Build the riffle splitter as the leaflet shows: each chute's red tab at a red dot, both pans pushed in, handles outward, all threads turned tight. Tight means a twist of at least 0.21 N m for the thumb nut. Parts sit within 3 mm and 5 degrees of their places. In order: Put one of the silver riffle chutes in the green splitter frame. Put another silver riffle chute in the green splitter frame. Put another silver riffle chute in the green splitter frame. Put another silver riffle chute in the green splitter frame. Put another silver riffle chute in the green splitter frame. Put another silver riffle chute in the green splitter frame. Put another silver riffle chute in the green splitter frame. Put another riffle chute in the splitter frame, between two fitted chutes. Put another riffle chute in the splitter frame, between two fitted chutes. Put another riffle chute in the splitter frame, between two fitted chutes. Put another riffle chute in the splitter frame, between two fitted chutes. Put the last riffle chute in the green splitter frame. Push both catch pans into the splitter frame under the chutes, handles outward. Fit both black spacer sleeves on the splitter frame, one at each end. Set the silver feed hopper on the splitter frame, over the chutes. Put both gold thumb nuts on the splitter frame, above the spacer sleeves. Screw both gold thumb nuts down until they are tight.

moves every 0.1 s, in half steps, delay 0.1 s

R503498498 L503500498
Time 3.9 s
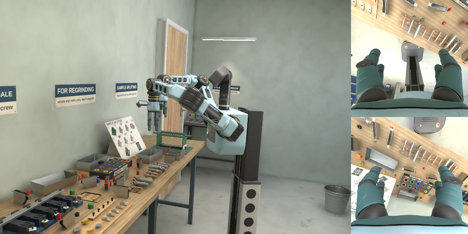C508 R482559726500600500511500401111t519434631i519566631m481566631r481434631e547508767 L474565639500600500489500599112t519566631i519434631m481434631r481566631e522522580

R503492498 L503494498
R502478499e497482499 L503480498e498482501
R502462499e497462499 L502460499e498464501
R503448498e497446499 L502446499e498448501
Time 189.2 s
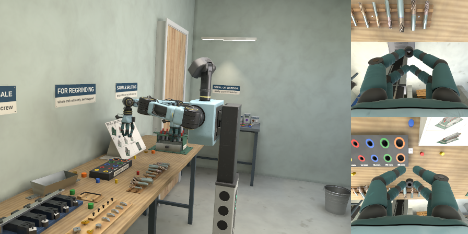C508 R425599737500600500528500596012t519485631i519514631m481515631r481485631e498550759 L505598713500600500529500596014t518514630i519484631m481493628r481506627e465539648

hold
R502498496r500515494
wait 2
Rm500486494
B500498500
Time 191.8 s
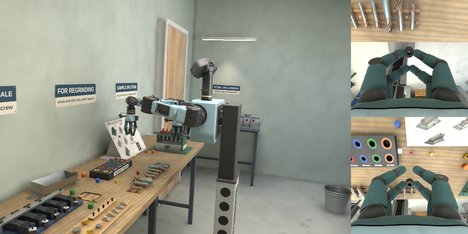C508 R429598750500600500528500596012t519485631i519514631m481515631r481485631e502550772 L509598726500600500529500596014t518514630i519484631m481493628r481506627e469539662

Rm500483493 B500495500
B501494500
Lt500491497i500512496 B501492500
B500491500
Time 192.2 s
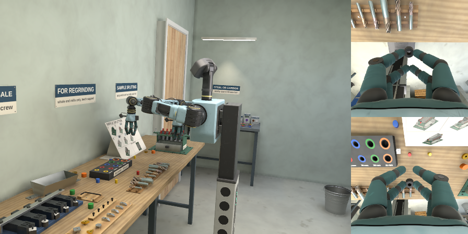C508 R429598752500600500528500596012t519485631i519514631m481515631r481485631e502550774 L509598728500600500529500596014t518514630i519484631m481493628r481506627e469539663

B500490500
B501490500
B501490500
Lt500493497i500511496m500502499r500497499 B500490500
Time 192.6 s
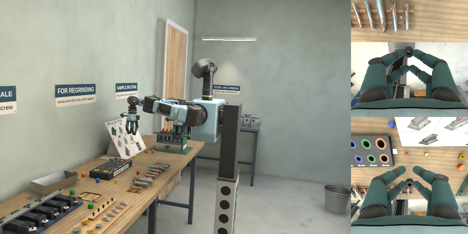C508 R430598756500600500528500596012t519485631i519514631m481515631r481485631e503550778 L510598733500600500529500596014t518513630i519483631m481493628r481506627e470539667

Lt500493498r500498500 B500490500
Li500510497 B501491500
Rm500482493r500517493 Lt500494498m500502500 B501492500
Lm500501500r500499500 B500492500
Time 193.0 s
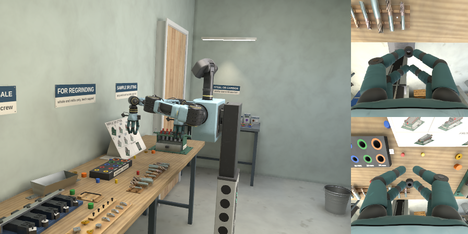C508 R431598760500600500528500596012t519485631i519514631m481515631r481485631e504550782 L511598737500600500529500596015t518513631i519483631m481493628r481507628e471539671

Lt500495498i500508497m500499500r500501500 B500493500
Lt500496499i500506498m500498501r500502501 B500495500
Rm500482492 Lt500497499i500505499m500497501r500503501 B500497500
Lt500498499m500497501r500503501
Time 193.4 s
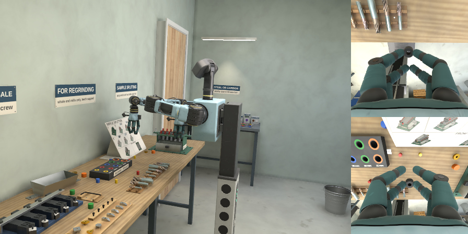C508 R432598763500600500528500596012t519485631i519514631m481515631r481485631e505550784 L512598739500600500529500596015t518513631i519482631m481492629r481508629e472539674

Li500504499m500497501
Li500506498 B500499500
Lt500496499i500508498m500501500r500499500 B500497500
Lt500494498i500511496m500505498r500495498 B501495500
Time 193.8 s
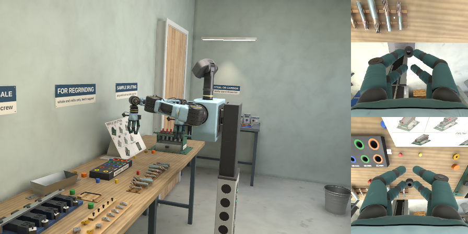C508 R432598763500600500528500596012t519485631i519514631m481515631r481485631e505550785 L512598739500600500529500596016t518514631i519482631m481489630r481510629e472539674

Lt500493498i500511496m500506498r500494498 B501493500
Lt500494498i500510497m500504499r500497499 B500492500
Lt500495498i500508497m500500499r500500499 B500491500
Lt500496499i500506498m500498501r500502501 B500491500
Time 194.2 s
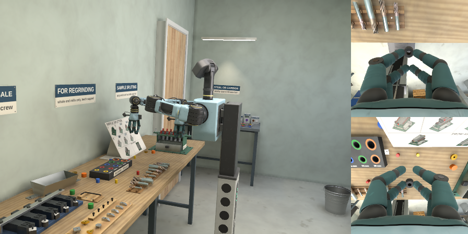C508 R433598766500600500528500596012t519485631i519514631m481515631r481485631e506550788 L513598743500600500529500596015t518514631i519483631m481493628r481507628e473539677

Rm500481492 Lt500497499i500505498m500497501r500503501 B501490500
Lm500498501r500502501 B501490500
Rm500481491 B501489500
Li500506498 B500490500
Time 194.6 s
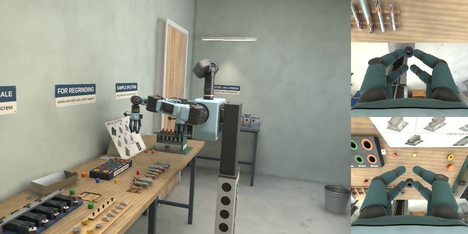C508 R434598770500600500528500596012t519485631i519514631m481515631r481485631e507550792 L514598747500600500529500596016t518514631i519482631m481490629r481509629e474539681

Lt500496499i500507498 B500490500
Rr500518493 Lm500501500r500499500 B500491500
B501492500
Li500506498m500500499r500500499 B501494500
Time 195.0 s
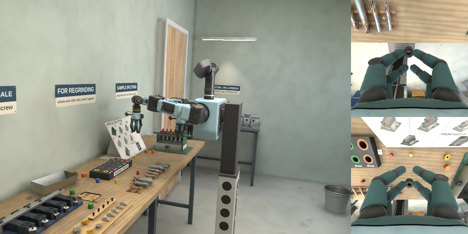C508 R435598774500600500528500596012t519485631i519514631m481514631r481485631e508550796 L515598751500600500529500596015t518514631i519482631m481491629r481509629e475539685

Lt500497498i500505498m500498500r500502500 B500495500
Rm500482492r500519492 Lt500498499i500504499m500497501r500503501 B500496500
Lt500497499i500505499m500499501r500501501
Lt500494498i500510497m500504499r500496499 B500498500
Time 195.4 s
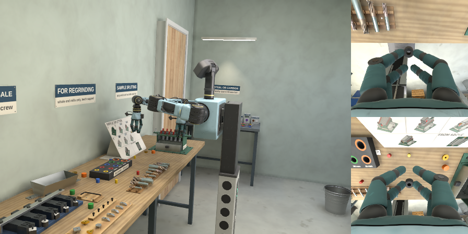C508 R435598776500600500528500596012t519485631i519514631m481514631r481485632e508550798 L515598753500600500529500596016t518514631i519482631m481489629r481510629e475539687

Lt500492497i500514495m500508497r500492497 B500494500
Rr500519491 Li500512495m500506497r500494497 B501487500
Lt500493498i500511497m500503499r500497499 B501478500
Rr500520491 Lt500494498i500509497m500501500r500499500 B501469500
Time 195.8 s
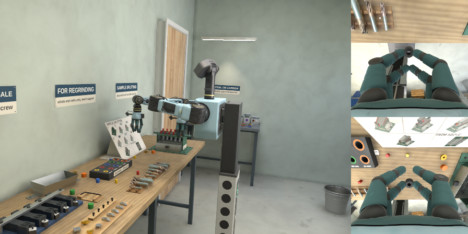C508 R436598780500600501528499596012t519485631i519514631m481514631r481485631e510550803 L516598756500600501529499596014t518513630i519483631m481493628r481506628e477539693

Lt500495498i500508497m500500501r500500501 B502461500
Lt500496499i500507498m500499501r500501501 B502455500
Lt500497500i500505499m500497501r500503501 B502450500
Lt500498500i500504499m500497501r500504501 B503445501
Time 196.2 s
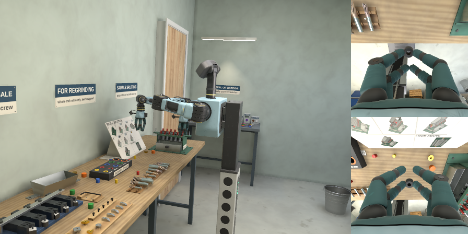C508 R441598797500600500528500596012t519485631i519514631m481514631r481485631e513550816 L521598773500600500529500596015t518514631i519482631m481492629r481507629e480539705

Rr500520491 Lm500496501 B503441501
Rm500482493 Lt500498499i500503499r500503501 B503439500
Lt500499499m500497500 B503438500
Lr500502500 B503438500
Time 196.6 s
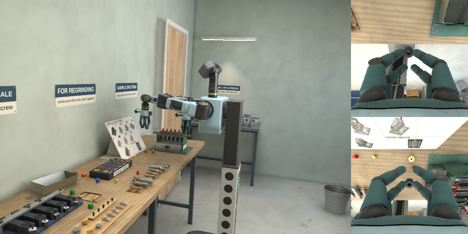C508 R447598821500600500528500596012t519485631i519514631m481514631r481485631e519550840 L527598798500600500528500596016t518514631i519482631m481488630r481511630e486539729

Lm500499500 B503439500
Rm500482492r500520491 Lt500496499i500507498m500502499r500498499 B503441500
Lt500493497i500511496m500508497r500493497 B503445500
Lt500491497i500514495m500510496r500490496 B502450500
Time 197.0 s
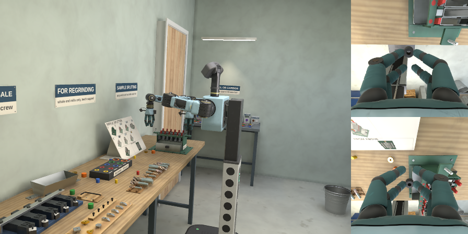C508 R453598847500600500528500596012t519485631i519514631m481515631r481485631e526550865 L533598823500600500528500596015t518514631i519482631m481488630r481511630e493539755

Lm500508497 B502456500
Lt500493498i500512496m500503499r500497499 B502462500
Lt500495498i500510497m500501500r500499500 B502469500
Lt500496499i500508498m500499501r500501501 B501477500
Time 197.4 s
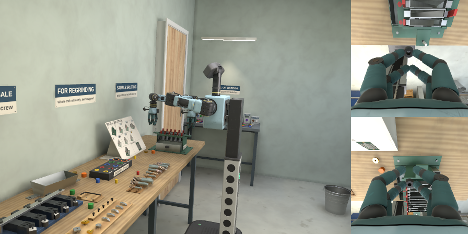C508 R458598864500600500528500596012t519485631i519514631m481515631r481485631e530550884 L538598841500600500528500596014t518513631i519483631m481493628r481506628e497539774

Rr500520490 Li500507498m500498501r500502501 B501486500
Rm500481491 Lt500497499i500506498m500497501r500503501
Lt500498499i500504498m500496501r500503501
Rr500520491 Li500503499r500504501
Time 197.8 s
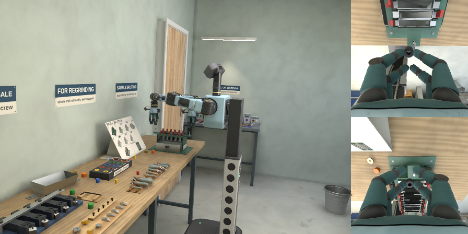C508 R459598869500600500528500596012t519485631i519514631m481515631r481486631e532550891 L539598845500600500528500596015t518514631i519482631m481490629r481509629e499539780

Lm500497501
Lt500496499i500507498m500501500r500499500
Lt500494498i500511496m500506498r500494498
Lt500493498i500513496m500507498r500493498
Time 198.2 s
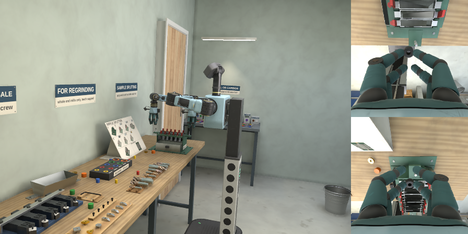C508 R459598869500600500528500596012t519485631i519514631m481515631r481486631e532550891 L539598845500600500528500596015t518513631i519483631m481490629r481509629e499539780

Li500511496m500505498r500495498
Lt500495499i500508498m500501500r500499500
Lt500496499i500506499m500498501r500502501
Rm500480490 Lt500497499i500505499m500497501r500503501
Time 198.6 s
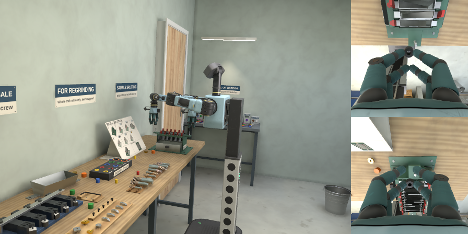C508 R459598869500600500528500596012t519485631i519514631m481515631r481486631e532550891 L539598845500600500528500596015t518514631i519483631m481493629r481507629e499539780

Lt500498499i500504499m500496501r500504501
Li500504499m500496501r500504501
Rr500520492 Li500503499
R503502501m500480491 L503504501t500499500m500497501r500503501
